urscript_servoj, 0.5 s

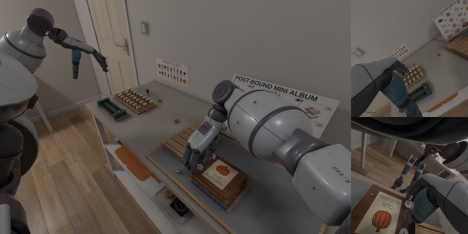R joints 134 39 -96 102 132 -99 -108, 604 -105 879, -2 2 -100, -99 12 2, 33, tips 22 31 153, 33 85 155, 9 85 154. L joints 9 78 72 125 89 -98 23, 491 527 1083, 0 0 -100, -100 0 0, 119, tips 21 14 152, 30 -130 154, 6 -130 154. Torso joints 264. Base. Camera 279 -374 1353, 53 65 -55, 76 -65 -3
servoj([2.3362, 0.6741, -1.6706, 1.7879, 2.2957, -1.7294, -1.8861]) # right
rq_move(183) # right
set_thumb([0.022, 0.031, 0.153]) # right
set_index([0.033, 0.085, 0.155]) # right
set_middle([0.009, 0.085, 0.154]) # right
servoj([0.1562, 1.3561, 1.2554, 2.1760, 1.5588, -1.7149, 0.4029]) # left
rq_move(0) # left
set_thumb([0.021, 0.014, 0.152]) # left
set_index([0.030, -0.130, 0.154]) # left
set_middle([0.006, -0.130, 0.154]) # left
set_torso([0.264])
set_base([0.000, 0.000, 0.0000])

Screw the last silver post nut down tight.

servoj([2.3371, 0.6350, -1.6765, 1.7779, 2.2743, -1.8039, -1.9600]) # right
rq_move(184) # right
set_middle([0.009, 0.086, 0.154]) # right
servoj([0.1563, 1.3544, 1.2552, 2.1753, 1.5595, -1.7140, 0.4021]) # left
